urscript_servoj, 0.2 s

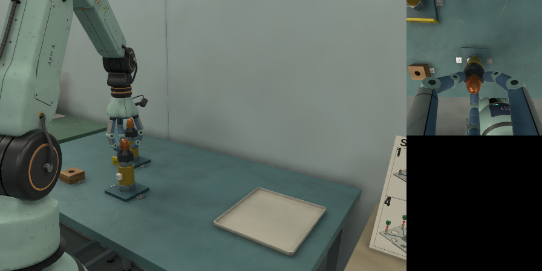R joints -20 13 112 -3 48 146, 397 149 1011, 0 0 -100, -56 -83 -1, 39, tips 0 -28 146, 24 14 146, -24 14 147. Torso joints 281. Base. Camera -324 -554 1349, 82 48 -30, 51 -86 1
servoj([-0.3556, 0.2245, 1.9572, -0.0579, 0.8318, 2.5507])
rq_move(184)
set_thumb([0.000, -0.028, 0.146])
set_index([0.024, 0.014, 0.146])
set_middle([-0.024, 0.014, 0.147])
set_torso([0.281])
set_base([0.000, 0.000, 0.0000])

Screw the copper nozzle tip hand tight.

servoj([-0.3592, 0.2062, 1.9539, -0.0572, 0.8536, 2.5518])
rq_move(167)
set_thumb([0.000, -0.033, 0.146])
set_index([0.028, 0.016, 0.146])
set_middle([-0.028, 0.017, 0.147])
set_base([0.000, 0.000, -0.0005])
